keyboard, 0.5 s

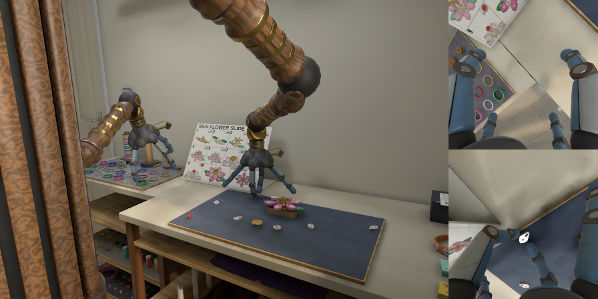R 118 436 1177, 0 100 0, -40 0 -91, 29, tips 0 -24 179, 146 0 158, 0 24 179, -144 0 160. L -310 326 1264, 19 94 28, 83 0 -55, 195, tips 0 110 179, 110 0 179, 0 -110 179, -110 0 179. Base. Camera 470, -1 21 98, 100 4 0

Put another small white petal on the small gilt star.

R> f4 x8 thumb 0 5 0 middle 0 -4 0
